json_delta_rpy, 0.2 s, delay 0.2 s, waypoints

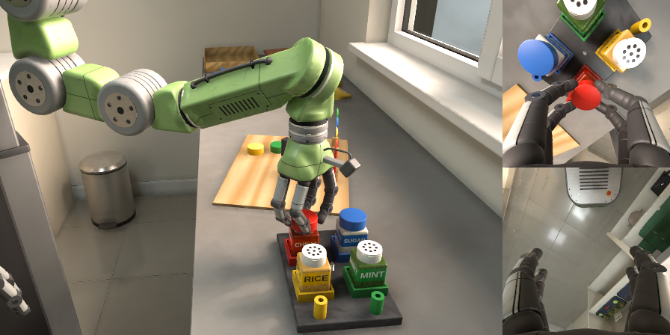R 383 -68 137, 0 0 -100, 0 100 0, 126, tips 18 -74 147, 18 74 147, -18 74 147, -18 -74 147. L 456 435 100, 0 0 -100, 10 -100 0, 24, tips 19 19 146, 18 -20 146, -18 -22 146, -18 21 146. Base. Camera 869 -15 508, -69 56 -46, 64 77 -2

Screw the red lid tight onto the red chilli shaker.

{"left": {"position": {"x": 0.0, "y": 0.1, "z": -1.6}, "rotation": {"roll": -0.2, "pitch": 0.2, "yaw": -50.5}, "grip": 0.06, "thumb": {"thumb_x": -0.9, "thumb_y": -4.0, "thumb_z": -1.0}, "index": {"index_x": 3.0, "index_y": 5.8, "index_z": -2.0}, "middle": {"middle_x": 3.0, "middle_y": 7.9, "middle_z": -2.0}, "ring": {"ring_x": 3.0, "ring_y": -9.8, "ring_z": -2.9}}, "base": {"forward": 0.2, "left": -0.1, "turn_left": -0.1}}
